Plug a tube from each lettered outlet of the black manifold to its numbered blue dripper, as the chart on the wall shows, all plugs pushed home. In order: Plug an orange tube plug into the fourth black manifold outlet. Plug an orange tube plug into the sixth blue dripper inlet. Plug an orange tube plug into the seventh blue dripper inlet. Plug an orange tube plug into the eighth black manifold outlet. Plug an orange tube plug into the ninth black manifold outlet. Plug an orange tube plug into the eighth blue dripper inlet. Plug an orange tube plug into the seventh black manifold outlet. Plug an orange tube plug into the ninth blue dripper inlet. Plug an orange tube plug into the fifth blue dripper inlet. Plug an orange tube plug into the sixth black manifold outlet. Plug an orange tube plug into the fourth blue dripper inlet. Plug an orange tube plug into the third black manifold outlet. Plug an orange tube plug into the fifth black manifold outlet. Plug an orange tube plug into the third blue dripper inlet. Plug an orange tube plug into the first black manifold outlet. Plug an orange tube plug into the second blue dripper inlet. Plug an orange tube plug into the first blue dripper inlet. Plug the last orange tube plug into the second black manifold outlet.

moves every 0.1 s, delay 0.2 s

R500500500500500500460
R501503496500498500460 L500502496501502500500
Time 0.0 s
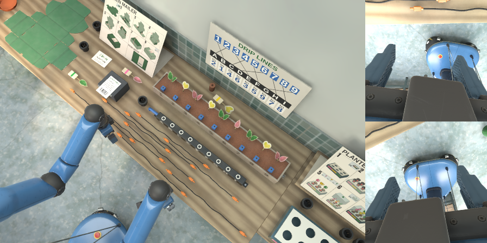C569 R479828291500600500562500422094e442790223 L414828364500600500562500422094e373793300

R502507489500494499460 L501506490503505500500
R504514476498489498500 L503513479504511502500
R507521463496483497460 L506519468506517504500
R509526453493478497460 L507523459505521506500
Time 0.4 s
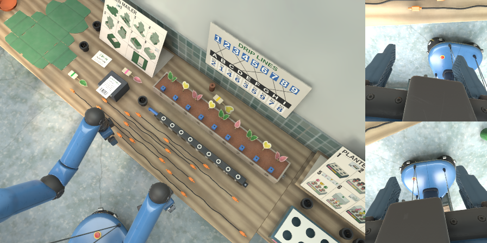C569 R480832286501600499569498428077e440792219 L415832360499600503555504417094e372796295

R509526447490477498465 L507524453502523508460
R509524444488477500500 L506523452500524510460
R508522444486477501500 L506521452500524511466
R507519444485477501500 L506520452499524511500
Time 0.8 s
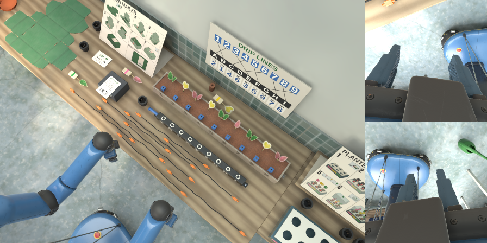C569 R484843263506599487589489456028e436797206 L418842340489599510523512403065e367800281

R506516442485477501500 L506519451499523511500
R505514442486478502500 L505517451499522511500
R505511446486479502500 L504514454500521510500
R504507457488484501500 L503511463500517508500
